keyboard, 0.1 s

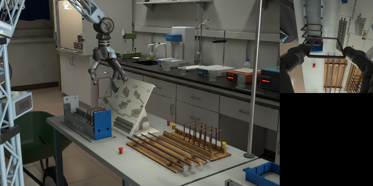R -183 338 1759, -1 100 2, 83 0 56, 76, tips 0 -51 176, 30 103 172, 0 48 178, -30 103 172. Base. Camera 621, 0 23 97, 100 0 0

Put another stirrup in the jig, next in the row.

> a20 f18 w4 x15
